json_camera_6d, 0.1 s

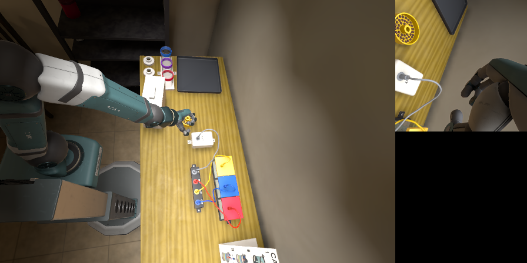R -23 -11 822, 47 64 62, 40 -77 49, 14, tips 17 27 106, 17 68 108, 6 44 74. Base. Camera 1818, 14 -39 -91
{"arm": {"position": [-0.023, -0.011, 0.822], "rotation": [-0.788, -0.018, 0.616, 0.403, -0.771, 0.493], "gripper": 0.014, "thumb": [0.017, 0.027, 0.106], "index": [0.017, 0.068, 0.108], "middle": [0.006, 0.044, 0.074]}, "base": [0.000, 0.000, 0.000]}

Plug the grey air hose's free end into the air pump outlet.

{"arm": {"position": [-0.023, -0.011, 0.816], "rotation": [-0.797, -0.036, 0.602, 0.411, -0.762, 0.499], "gripper": 0.015, "thumb": [0.017, 0.027, 0.106], "index": [0.017, 0.068, 0.108], "middle": [0.006, 0.044, 0.074]}, "base": [0.000, 0.000, 0.000]}
